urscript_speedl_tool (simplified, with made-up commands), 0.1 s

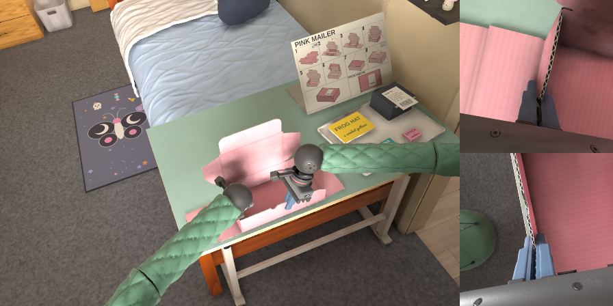R 80 1075 695, -30 95 -13, -38 1 93, 3. L -104 1111 708, -15 91 38, 93 0 37, 2. Base. Camera 1129, -8 75 65, 99 10 0

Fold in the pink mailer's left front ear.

right: speedl(in_tool([-0.022, -0.004, -0.147, -0.01, 0.00, 0.08]), a=5)
right: rq_move(255)
left: speedl(in_tool([0.000, 0.000, 0.000, 0.00, 0.00, 0.00]), a=5)
left: rq_move(255)
set_base([0.000, 0.000, 0.00])
